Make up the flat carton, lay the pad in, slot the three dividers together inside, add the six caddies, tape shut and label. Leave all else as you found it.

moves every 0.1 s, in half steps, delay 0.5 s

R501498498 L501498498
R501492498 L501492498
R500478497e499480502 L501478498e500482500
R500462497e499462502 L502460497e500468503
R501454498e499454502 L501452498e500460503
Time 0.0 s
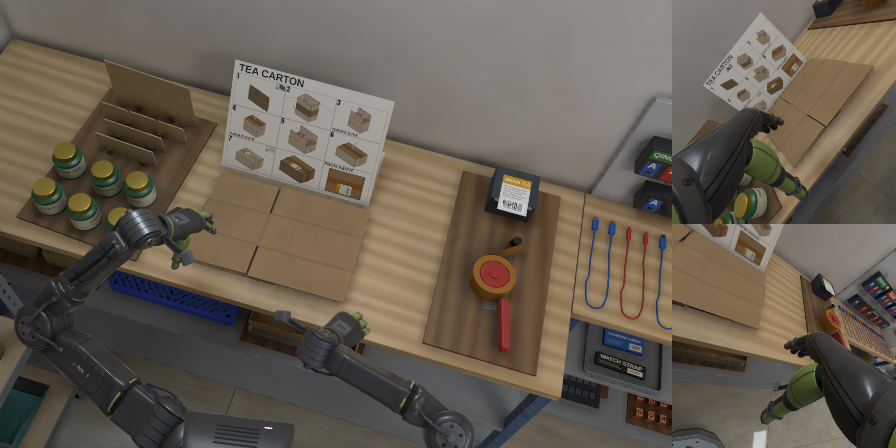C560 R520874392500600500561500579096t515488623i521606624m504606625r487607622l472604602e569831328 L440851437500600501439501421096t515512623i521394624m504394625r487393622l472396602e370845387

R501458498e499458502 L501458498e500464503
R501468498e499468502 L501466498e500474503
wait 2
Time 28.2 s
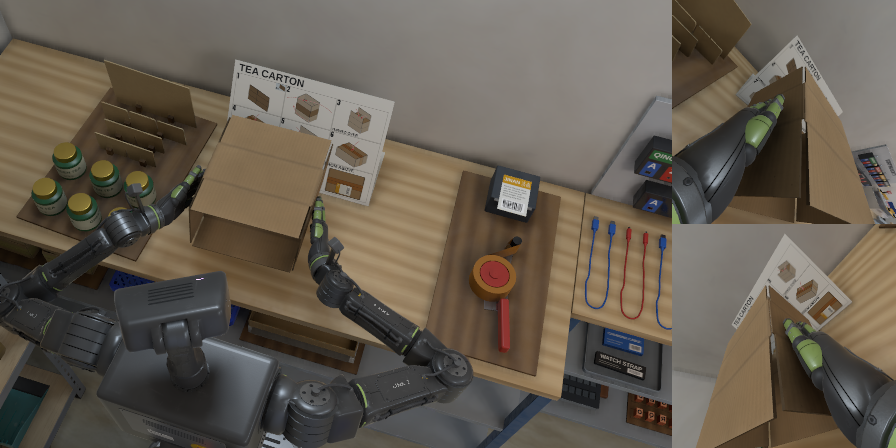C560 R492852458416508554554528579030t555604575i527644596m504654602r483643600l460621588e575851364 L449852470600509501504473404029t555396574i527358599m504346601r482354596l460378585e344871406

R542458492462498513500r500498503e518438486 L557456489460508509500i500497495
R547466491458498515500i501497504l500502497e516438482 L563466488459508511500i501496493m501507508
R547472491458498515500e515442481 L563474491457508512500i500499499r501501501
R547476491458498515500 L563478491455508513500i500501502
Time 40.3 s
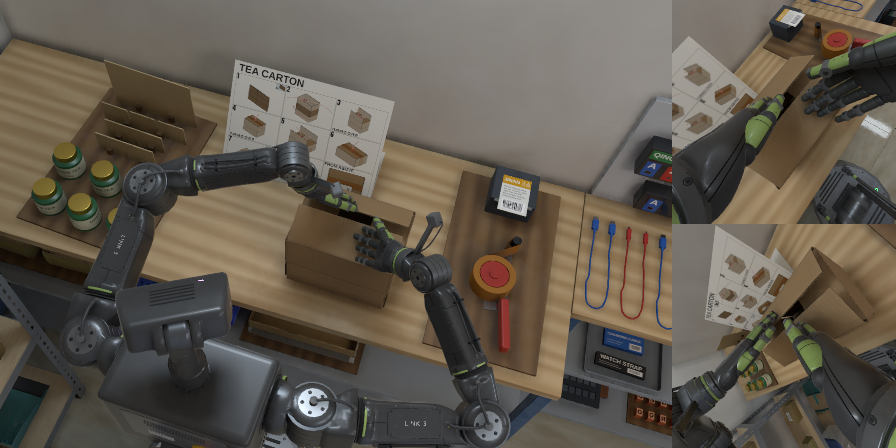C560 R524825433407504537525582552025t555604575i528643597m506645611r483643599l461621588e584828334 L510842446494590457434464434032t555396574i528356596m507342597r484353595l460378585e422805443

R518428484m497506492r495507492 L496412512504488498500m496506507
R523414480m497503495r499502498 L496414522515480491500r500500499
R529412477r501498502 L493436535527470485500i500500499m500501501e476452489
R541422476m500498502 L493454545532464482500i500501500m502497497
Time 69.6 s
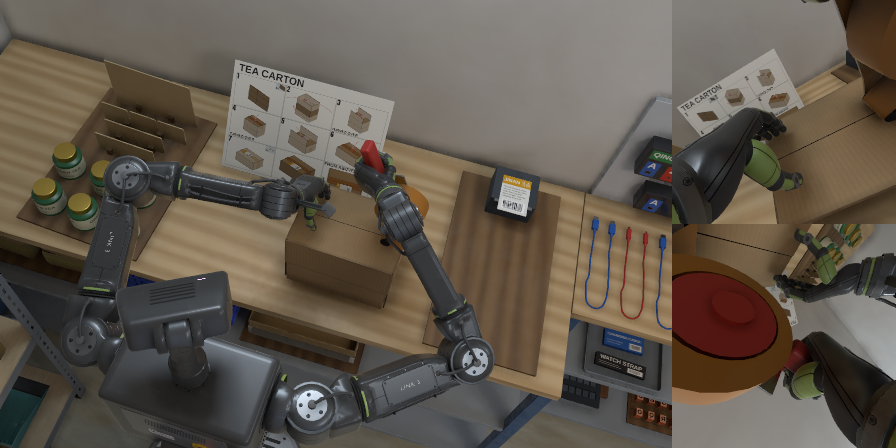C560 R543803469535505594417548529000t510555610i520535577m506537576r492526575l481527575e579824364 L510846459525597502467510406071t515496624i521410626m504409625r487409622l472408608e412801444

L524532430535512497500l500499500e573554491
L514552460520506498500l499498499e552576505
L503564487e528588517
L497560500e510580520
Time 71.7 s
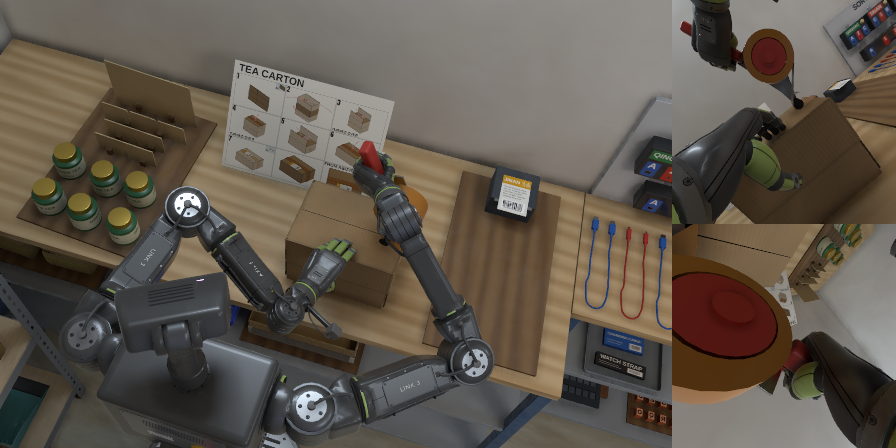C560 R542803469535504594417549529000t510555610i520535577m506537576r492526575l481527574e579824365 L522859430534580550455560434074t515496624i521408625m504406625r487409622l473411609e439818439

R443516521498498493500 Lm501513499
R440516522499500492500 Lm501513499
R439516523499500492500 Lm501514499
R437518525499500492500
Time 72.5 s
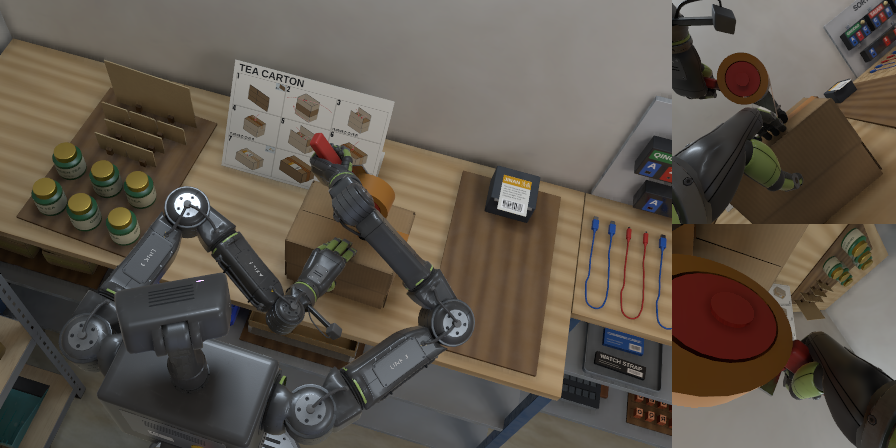C560 R521807476533506594425563522000t510555610i520535577m506537576r492526575l481527575e569819382 L523859430534580550455561434072t515496624i521410625m504408625r487409622l473411609e439818439

R437518522501500493500 Li499506501m500514500
R441518523501500493500
R443518521499500494500e455496531
R444520520499502494500e455494528
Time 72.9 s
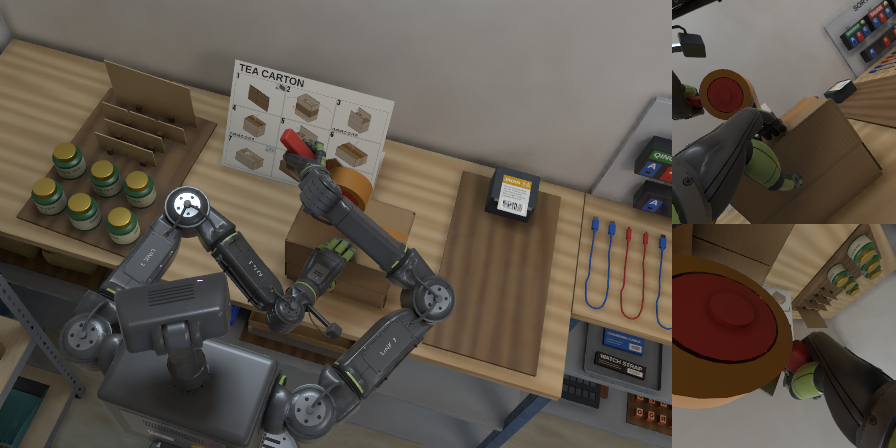C560 R506810481533506594432571519000t510555610i520535577m506537576r492526575l481527575e560816392 L523859430534580550455561434071t515496624i521411625m504409625r487409622l473411609e439818439

R444518520499502494500e455496525
R446520521499500494500e453500524
R446520521501500496500
R447518519502500494500 Lm501515499
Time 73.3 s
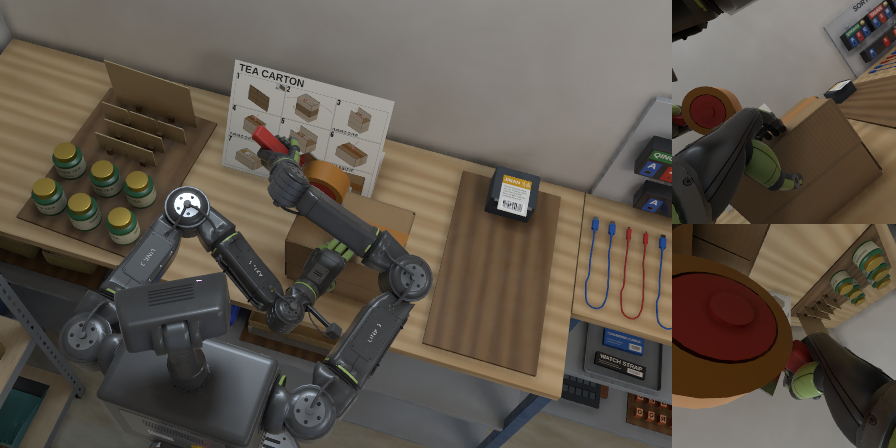C560 R495813485533506594439577517000t510555610i520535577m506537576r492526575l481527575e549813401 L523859430534579550455561434072t515496624i521410625m504409625r487409622l473411609e439818439

R448516518501500496500 Li500506500
R452514519500500497500
R456510517501500498500
R460506515501500498500e458488508 Lm501516499
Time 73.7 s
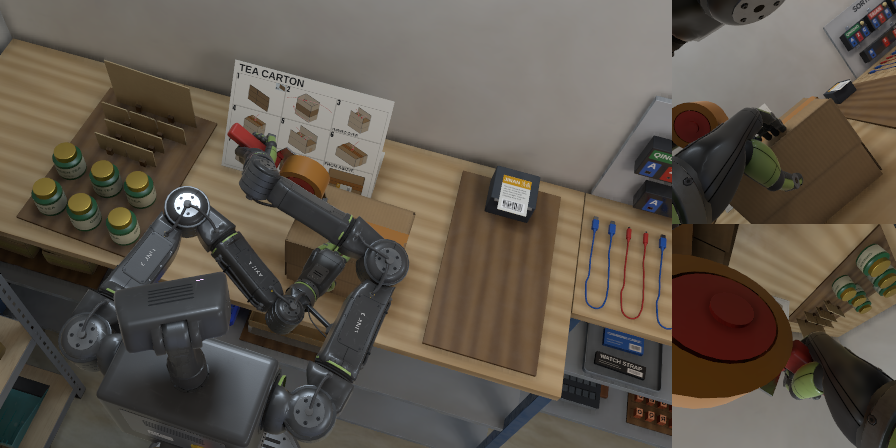C560 R481817490533506594447584514000t510555610i520535577m506537576r492526575l481527575e537811407 L523859430535579550455561434072t515496624i521410626m504409625r487409622l473411609e439818439

R465502513503500500500e462476503
R471506511503500500500e470476499 Li500505500
R482512504500500497500t502518488e480478497
R500510497t502519487e498486496
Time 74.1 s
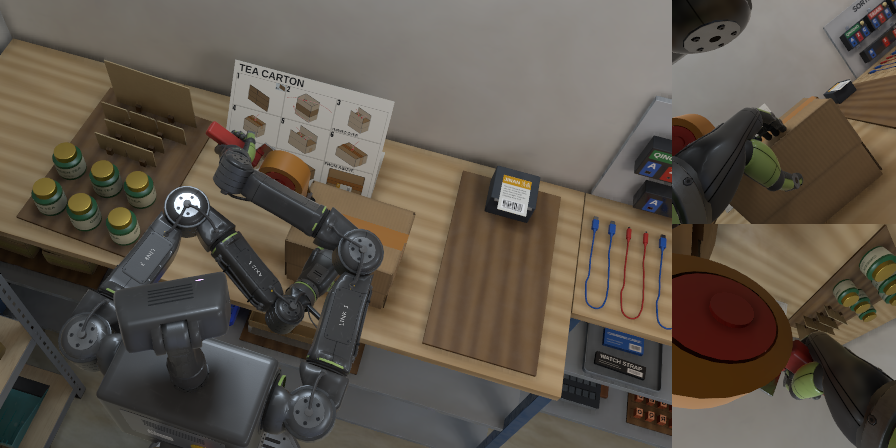C560 R470820494534506594454588511000t510555610i520535577m506537576r492526575l481527575e525809411 L523859430535579550455561434071t515496624i521410625m504409625r487409622l473411609e439818439

R519504492t502519486m501498492
R531498489t502520485 Li499504501
R531496489497500498500
R526494490
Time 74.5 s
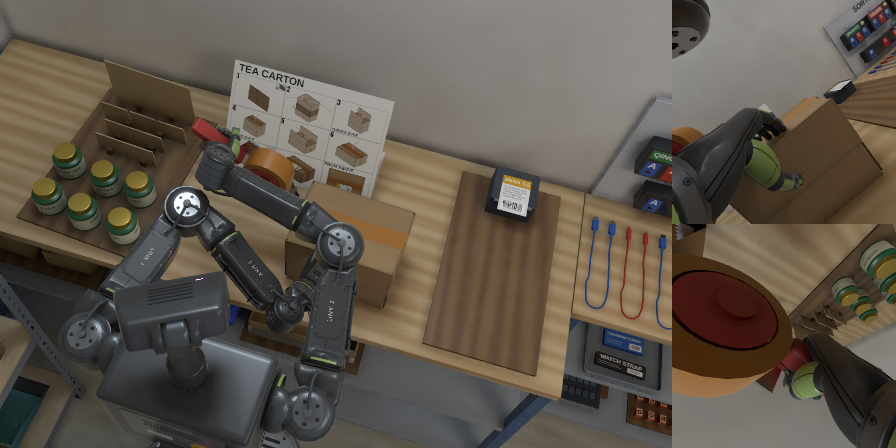C560 R462821497534504594456589512000t510555610i520535577m506537576r492525575l481526574e517806412 L523859430535579550455561434071t515496624i521411625m504409625r487409622l473411609e439818439

R520494490 Lm500516499
R515496494
R511498496497500495500 Lm500517499
R507498498 Li499504500
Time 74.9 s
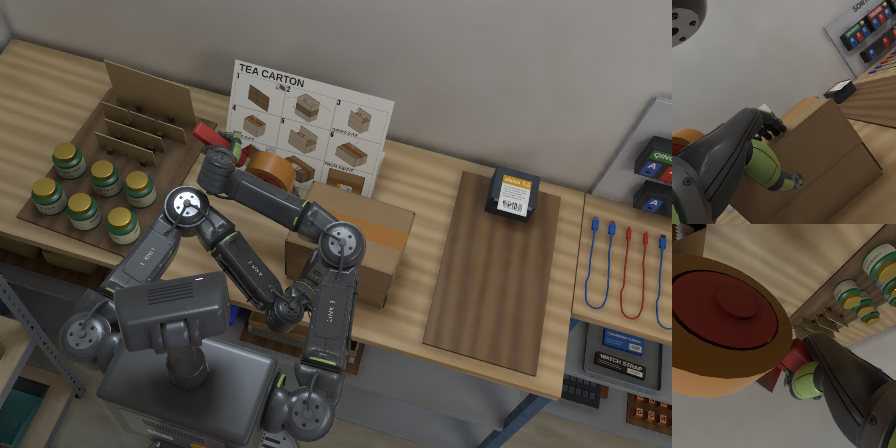C560 R465823496534504594456589512000t509556609i520535577m506537576r492525575l481526574e519804411 L523859430535579550455561434071t515496624i521411625m504409625r487409622l473411609e439818439

hold
hold
R505502497492498494500 Li500504500
R505508497488496493500 Lm500518499
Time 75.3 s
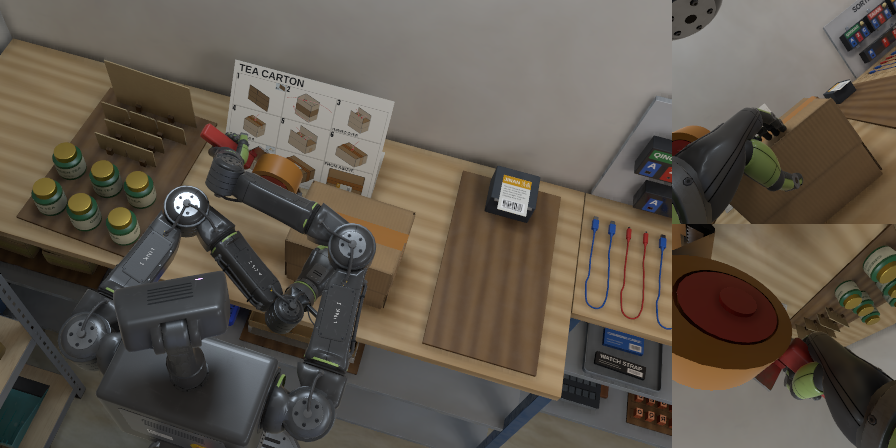C560 R468823495534504594455588513000t509556608i520535577m506537576r492525574l481526573e523804410 L522859430535579550455561434072t515496624i521410626m504409625r487409622l473411609e439818439

R505518497485496493500
R505524497484496495500
R509530495488496496500
R514530495496498499500 Li499503500
R521520493500498503500
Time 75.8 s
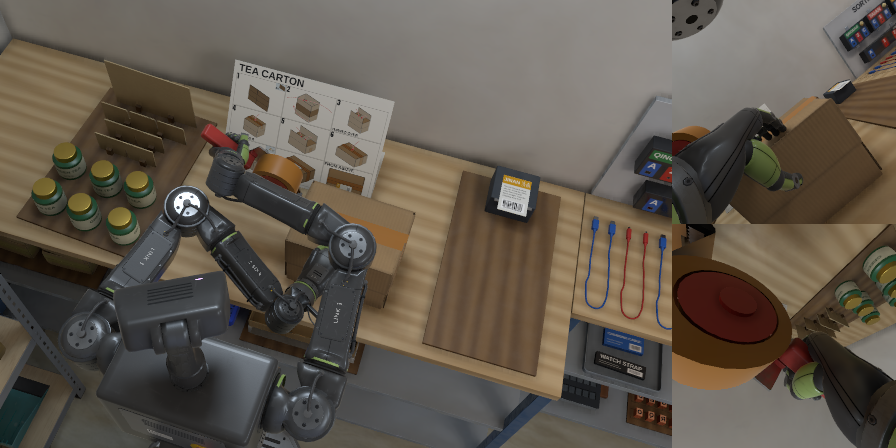C560 R468823495534504594455588512000t509556608i520535577m506537576r492525574l481526573e523804410 L523859430535579550455561434072t515496624i521410625m504409625r487409622l473411609e439818439

R525504491499498507500
R529488489501498511500
R530480488503498512500
R530478488503498512500 Lm500519498
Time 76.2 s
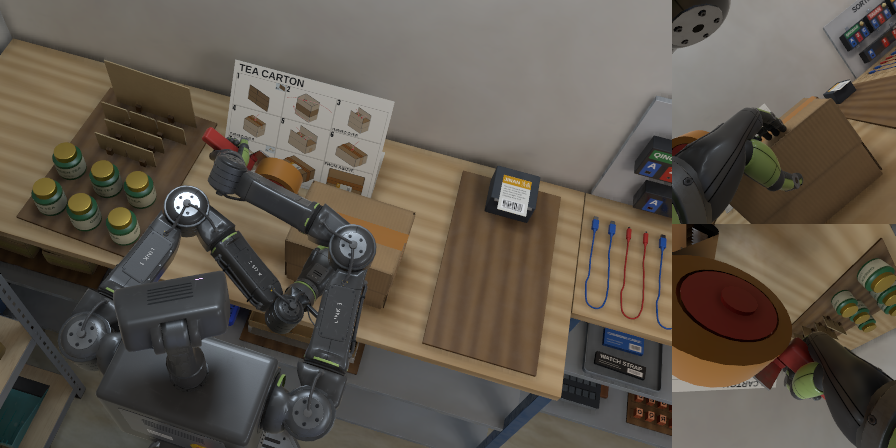C560 R468828495532511594454589505000t509556608i520535577m506537576r492525574l481526573e524806411 L522859430535579550455561435072t515496624i521410625m504409625r487409622l473411609e440818439

R529476489503498512500
R529476489503498512500
R529478489503498512500 Li500503501
R525480491503498510500e532500482
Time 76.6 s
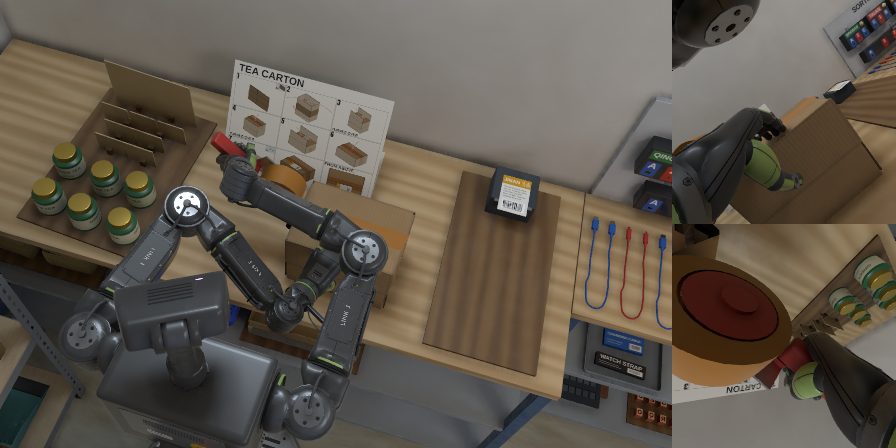C560 R472830493531512594445583507000t509556608i520535577m506537576r492525574l481526573e531810410 L523859430535579550455561435072t515496624i521410625m504409625r487409622l473410609e440818439

R521484493501498506500e520496488
R512490494e512496491
Re505496497 Li500502500
hold
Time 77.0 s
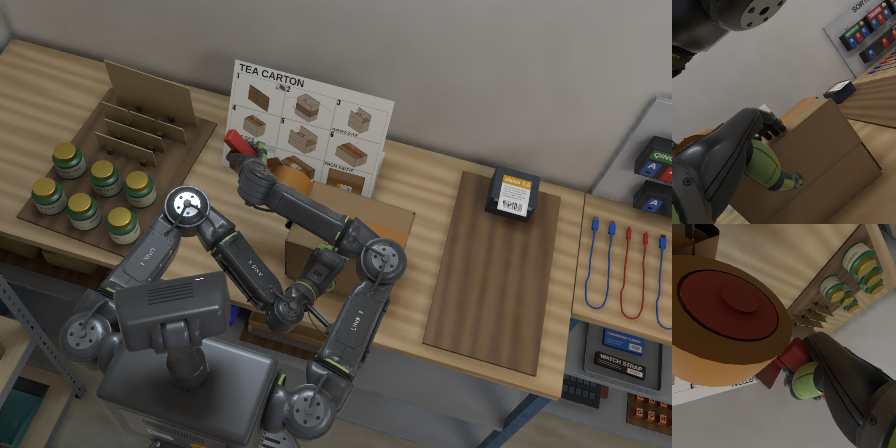C560 R477826491529511595434574512000t509556608i520535577m506537576r492525574l481526573e539812406 L523859430535579550455561435071t515496624i521410625m504409625r487409622l473410609e440818439

Lm501520498
R501498498 Li501502500
R489492504
R474480510495498493500
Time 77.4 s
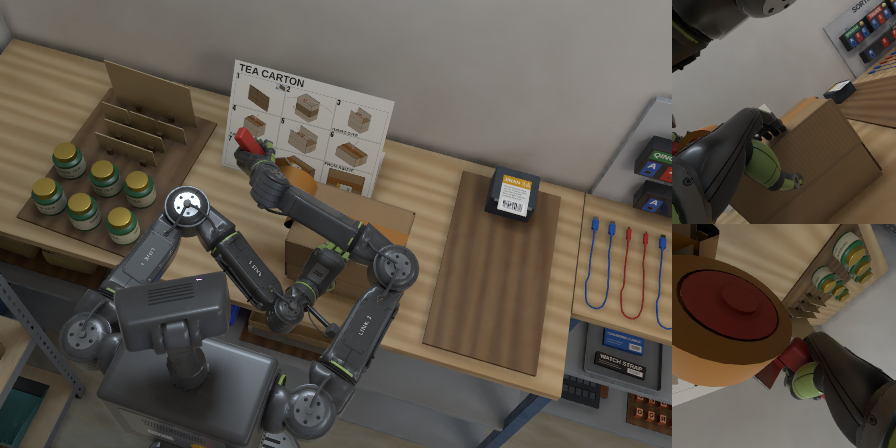C560 R480823490528511595428568514000t509556608i520535577m506537576r492525574l481526573e544812404 L523859430535579550455561435071t515496624i521410626m504409625r487409622l473410609e439818439

R462458513 Li500502500
R457438512
R476416504497498500500 Lm500520499
R504404495499500504500e491456488
R540410485501500508500e524466476
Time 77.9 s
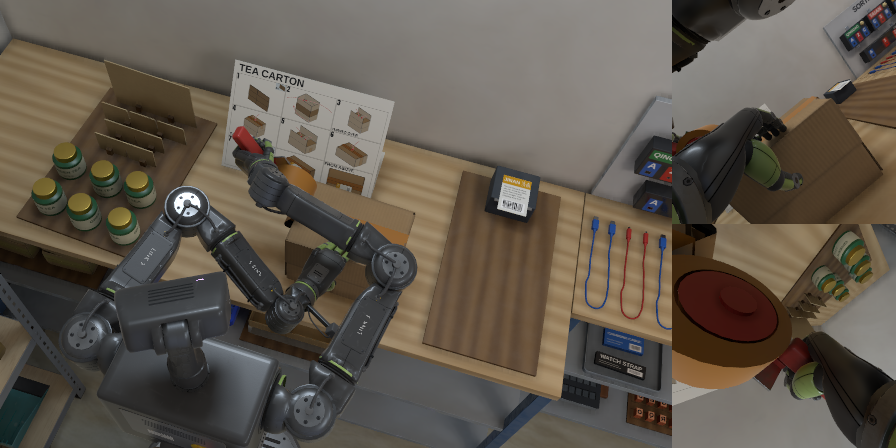C560 R479822491528510595429569514000t509556608i520535577m506537576r492525574l481526573e543812404 L523859430535579550455561434071t515496624i521410625m504409625r487409622l473410609e439818439

R565426475503500510500e552484467
R586454468503500512500e572502460 Li499501500
R596476466503500512500e584518451
R600488467503500512500e581524449 Li499501501
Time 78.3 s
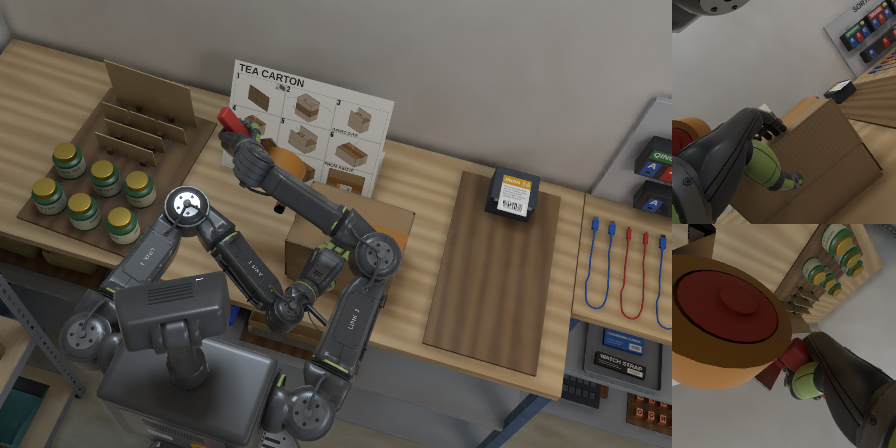C560 R472811493528511595429569512000t509556608i520535577m506537576r492525574l481526573e534805407 L523859430535579550455561434071t515496624i522410625m504409625r487409622l473410609e440818439

R598488465503500512500e577528444 Lm501520498
R597486464503500512500e571530442
R597488464501502511500e564526438 Li500501500
R597486464501502511500
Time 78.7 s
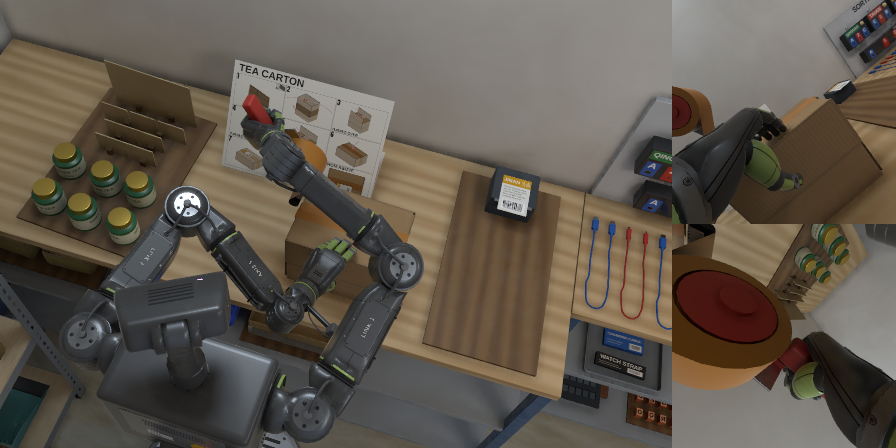C560 R487795488526511596422561515000t509556608i520535577m506537576r492525574l481526573e544801401 L523859430535579550455561435071t515496624i521410625m504409626r487409622l473410609e440818439

R597486464503500512500 Li501501500
R597488464503500512500
R597490467502500514500
R596490466502500514500
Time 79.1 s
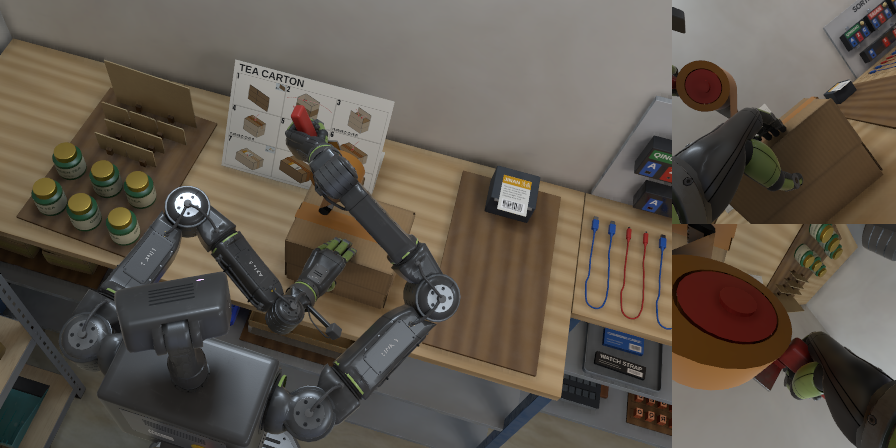C560 R509793480525509596416552517000t509556608i520535577m506537576r492525574l481526573e561808389 L523859430535579550455561435071t515496624i520410626m504410625r487409622l473410609e439818439

R597490464503500512500 Li500501499
R597494464503500512500 Lm501520497
R597498464503502512500
R596502466503502512500
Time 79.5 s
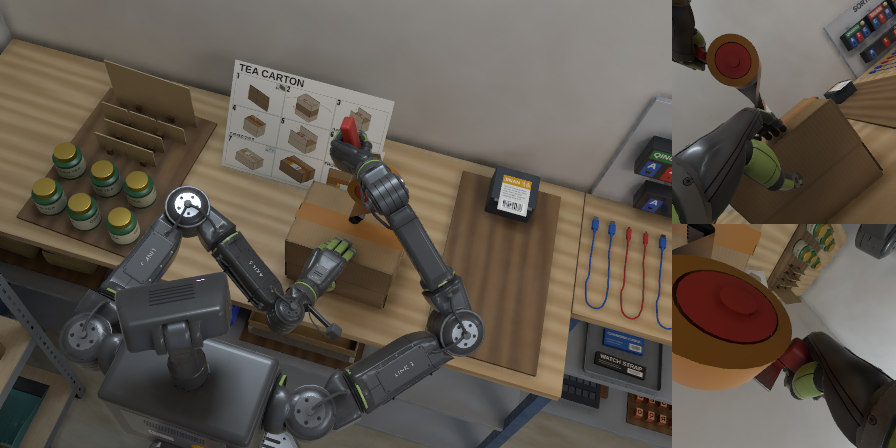C560 R531790473524509597412543519000t509556608i520535577m506537576r492525574l481526573e573814375 L523859430534579550455561435071t515496624i521410626m504410625r487409622l473410609e439818439

R596502466503500512500
R596502466502500514500e510512449 Lm501519498
R589502468504500518500e507512452 Li500501501
R549502483508504542500e507524462
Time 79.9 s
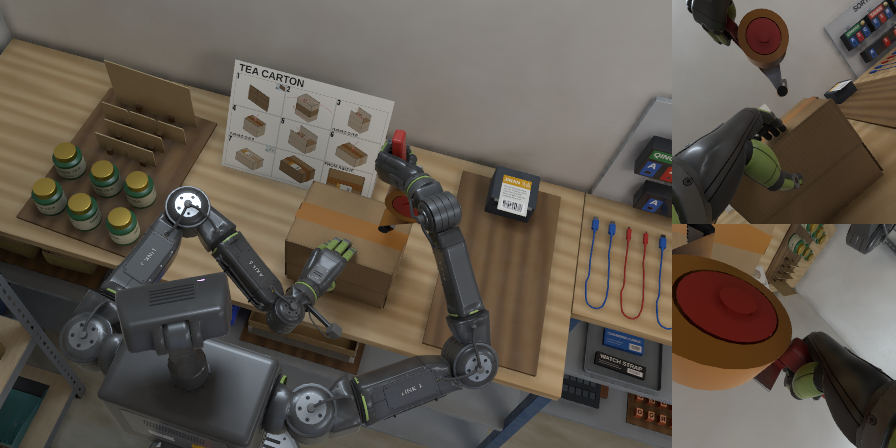C560 R552790465523508597408533520000t509556608i520535577m506537576r492525574l481526573e579820362 L523859430534579550455561434071t515496624i521410625m504410625r487409622l473410609e439818439

R510504500511508567500 Lm501519499
R501508506511512580500
R513514503509516583500
R531526496505520585500i500498493m501499492
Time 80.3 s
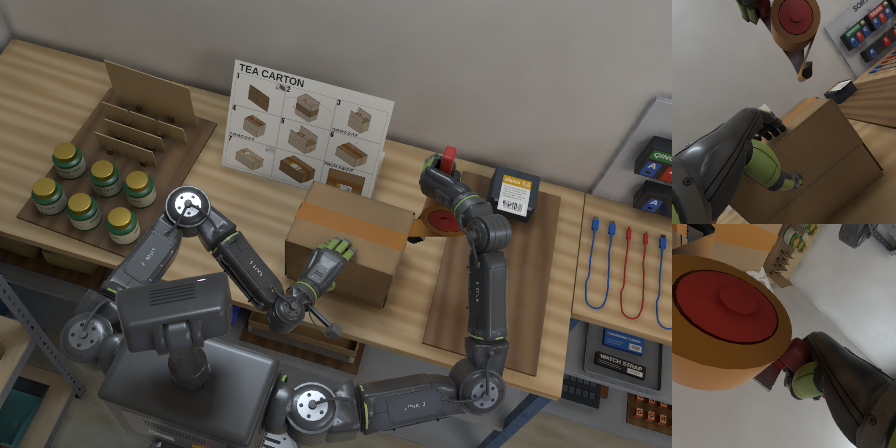C560 R571791459523507597405523521000t509556608i520535577m506537576r492525574l481526573e582825350 L523859430534579550455561434071t515496624i521410625m504410625r487409622l473410609e439818439

R543534493504524582500r500500495
R542536492501522567500
R536532493499518547500
R533530493498516539500
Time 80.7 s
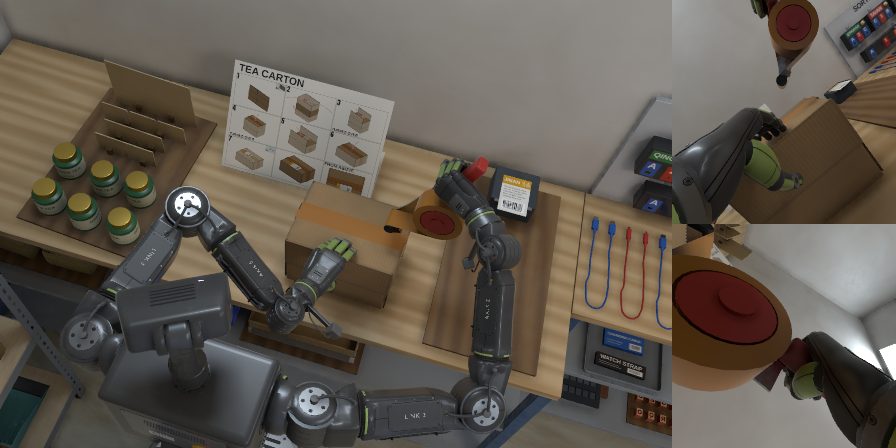C560 R579793457525510596408472527000t509556608i520535577m506537576r492526574l481526573e583830343 L523859430534579550455561434071t515496624i521410626m504410625r487409622l473410609e439818439

R532528492498516539500
R531532489498518539500
R534536483496518538500
R536542483494520536500
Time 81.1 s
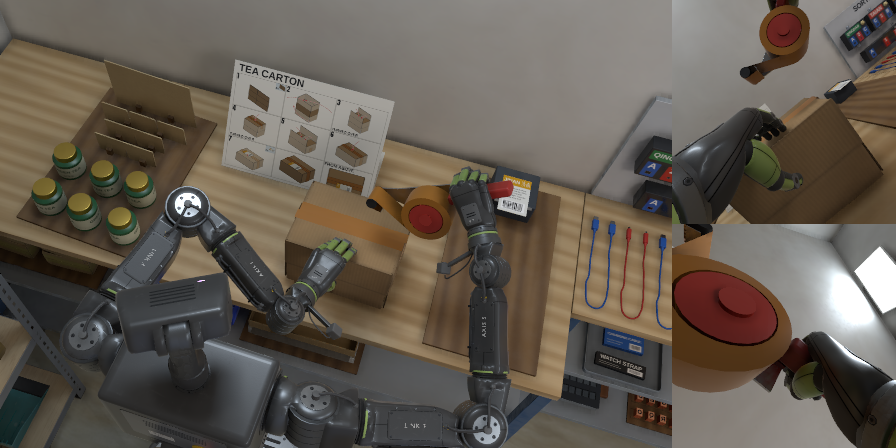C560 R588801456531523592441429538000t509556608i520535577m506537576r492526574l481526573e583832334 L523859430534579550455561434072t515496624i521410626m504410625r487409622l473409609e439818439

R535544484494520533500
R540554481493522538500
R552578467492532552500
R562604450489544563500
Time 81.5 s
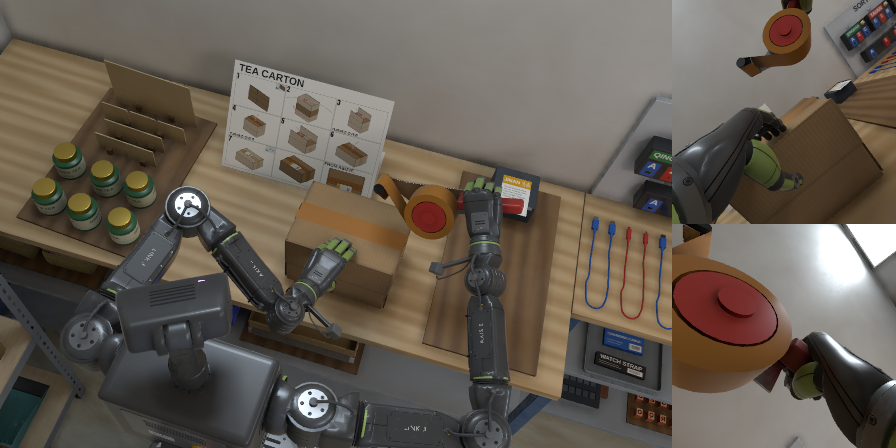C560 R595808454534533588467416544000t509556608i520535576m506537576r492526574l481526573e583828328 L523859430534579550455561434072t515496624i521410626m504410625r487409622l473409609e439818439

R559616437486548563500
R551616428484548559500
R539612421484548553500
R531610415483548548500
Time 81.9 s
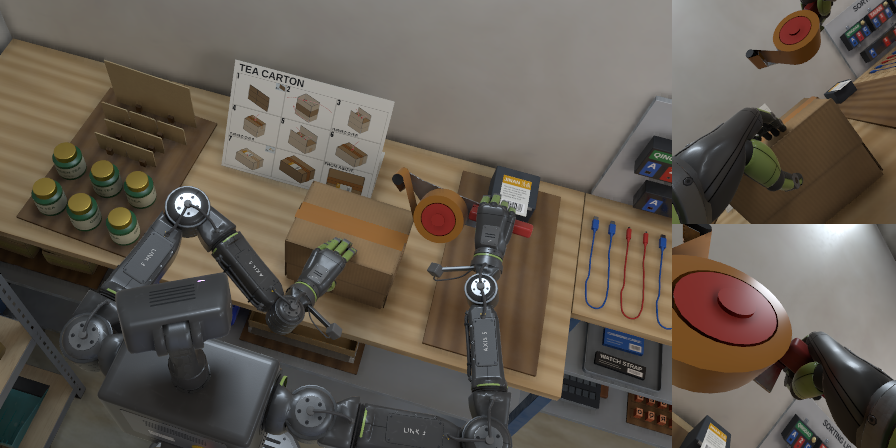C560 R604820449537546581499413550000t509556608i520535576m506537576r492526574l481526573e583826324 L523859430534579550455561434072t515496624i521410626m504410625r487409622l473409609e439818439

R522606408481548544500
R514600401481550541500 Li500502500
R504594394480550538500
R495590389477548536500
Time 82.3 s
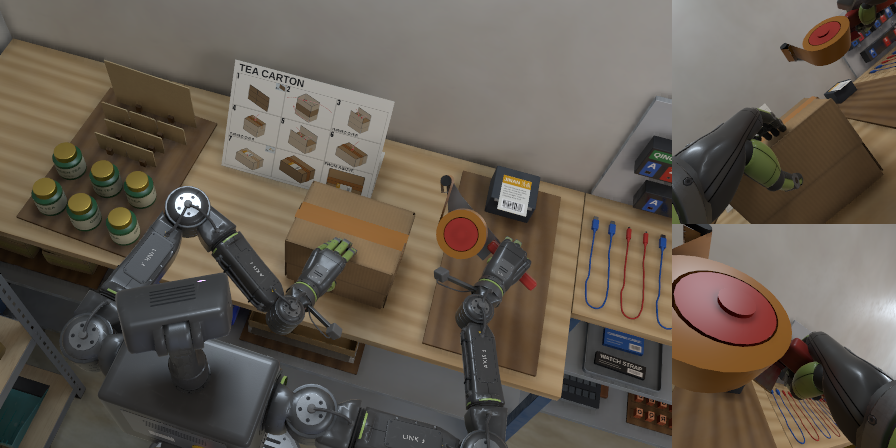C560 R617846434537569562552429548000t509556608i520535577m506537576r492526574l481526573e581828317 L523859430534579550455561434072t515496624i521410626m504410625r487409622l473409609e439818439

R486582385475546531500
R480570386475546529500
R477556396476540524500
R477540416481532518500 Lm501520499
